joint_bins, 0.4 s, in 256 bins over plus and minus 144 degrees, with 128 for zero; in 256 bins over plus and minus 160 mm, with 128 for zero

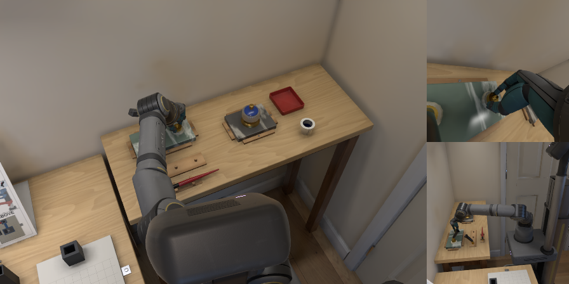R joints -70 51 -86 92 29 56 40, 539 32 41, 0 1 -100, 63 -78 -1, 9, tips 13 24 104, 13 55 105, 6 37 53. Torso joints 349. Base. Camera -182 220 941, 55 -23 -80, -41 -91 -2

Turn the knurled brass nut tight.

140 136 129 109 129 152 154 0 128 128 128 128 128 128 128 128 128 128 128 128 128
